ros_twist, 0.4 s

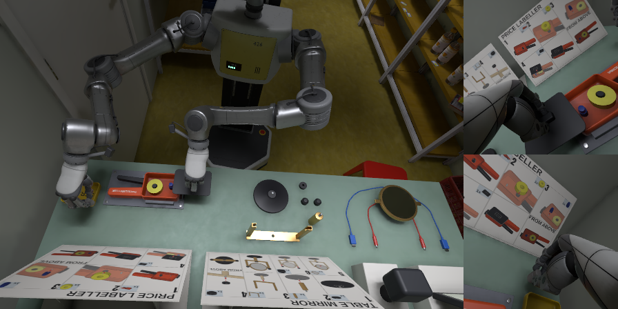R 807 -409 924, 8 -1 -100, 99 -12 8, 6, tips 16 38 134, 26 61 136, 7 58 135, -11 47 60. L 670 -98 912, 0 -1 -100, -99 -14 0, 11, tips 16 -35 134, 26 -62 135, 7 -62 135, -11 -46 60. Base. Camera 1022 28 1731, -51 -1 -86, -16 98 8

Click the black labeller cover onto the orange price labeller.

right_twist: {linear: {x: 0.000, y: 0.000, z: 0.000}, angular: {x: 0.00, y: 0.00, z: 0.00}}
right_gripper: {position: 0.000}
right_thumb: {thumb_x: 0.000, thumb_y: 0.000, thumb_z: 0.000}
right_index: {index_x: 0.000, index_y: 0.000, index_z: 0.000}
right_middle: {middle_x: 0.000, middle_y: 0.000, middle_z: 0.000}
right_ring: {ring_x: 0.000, ring_y: 0.000, ring_z: 0.000}
left_twist: {linear: {x: 0.008, y: -0.038, z: -0.002}, angular: {x: 0.00, y: 0.00, z: 0.00}}
left_gripper: {position: 0.000}
left_thumb: {thumb_x: 0.000, thumb_y: 0.000, thumb_z: 0.000}
left_index: {index_x: 0.000, index_y: 0.000, index_z: 0.000}
left_middle: {middle_x: 0.000, middle_y: 0.000, middle_z: 0.000}
left_ring: {ring_x: 0.000, ring_y: 0.000, ring_z: 0.000}
cmd_vel: {linear: {x: 0.000, y: 0.000}, angular: {z: 0.000}}
